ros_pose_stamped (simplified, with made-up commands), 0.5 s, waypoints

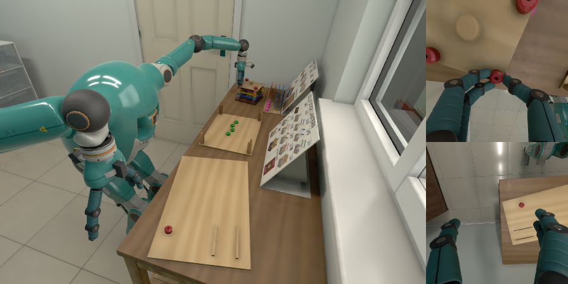R 365 -471 251, 0 0 -100, 0 100 0, 126, tips 0 -75 146, 12 74 147, -12 74 147. L 387 726 122, 1 0 -100, 9 -100 1, 14, tips 0 17 145, 12 -18 147, -12 -10 146. Base. Camera 667 -733 666, -24 78 -57, 95 31 3
right_pose: {position: {x: 0.3651, y: -0.4711, z: 0.2510}, orientation: {x: 0.001, y: 1.000, z: 0.000, w: 0.000}}
right_gripper: {position: 0.1261}
right_thumb: {thumb_x: 0.0000, thumb_y: -0.0749, thumb_z: 0.1456}
right_index: {index_x: 0.0115, index_y: 0.0737, index_z: 0.1467}
right_middle: {middle_x: -0.0115, middle_y: 0.0736, middle_z: 0.1467}
left_pose: {position: {x: 0.3873, y: 0.7258, z: 0.1220}, orientation: {x: 0.999, y: 0.046, z: 0.005, w: 0.003}}
left_gripper: {position: 0.0140}
left_thumb: {thumb_x: 0.0000, thumb_y: 0.0170, thumb_z: 0.1454}
left_index: {index_x: 0.0115, index_y: -0.0180, index_z: 0.1466}
left_middle: {middle_x: -0.0115, middle_y: -0.0103, middle_z: 0.1456}
base: {forward: 0.0000, left: 0.0000, turn_left: 0.000}

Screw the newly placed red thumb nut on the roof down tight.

right_pose: {position: {x: 0.3653, y: -0.4710, z: 0.2507}, orientation: {x: 0.001, y: 1.000, z: 0.000, w: 0.000}}
left_pose: {position: {x: 0.3881, y: 0.7260, z: 0.1231}, orientation: {x: 0.999, y: 0.053, z: 0.005, w: 0.001}}
left_gripper: {position: 0.0310}
left_thumb: {thumb_x: 0.0000, thumb_y: 0.0237, thumb_z: 0.1455}
left_index: {index_x: 0.0115, index_y: -0.0235, index_z: 0.1466}
left_middle: {middle_x: -0.0115, middle_y: -0.0256, middle_z: 0.1467}
base: {forward: 0.0001, left: 0.0006, turn_left: 0.000}
